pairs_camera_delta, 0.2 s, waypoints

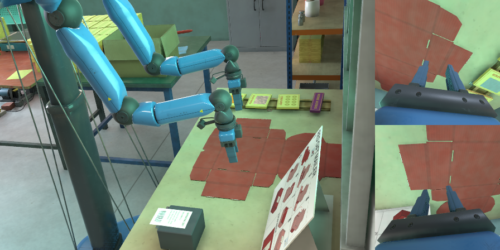R 160 102 1478, 25 80 55, 14 -59 80, 44. L 219 -83 1804, 21 92 34, 17 -37 91, 44. Base. Camera 925, -12 -87 -47

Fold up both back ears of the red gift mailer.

R: position x=+3 y=+0 z=+2 rotation rx=-0.1 ry=-0.1 rz=+0.2 | L: position x=+4 y=+1 z=+2 rotation rx=-0.1 ry=-0.1 rz=+0.2 | base forward=+24 left=+21 turn_left=-2.2
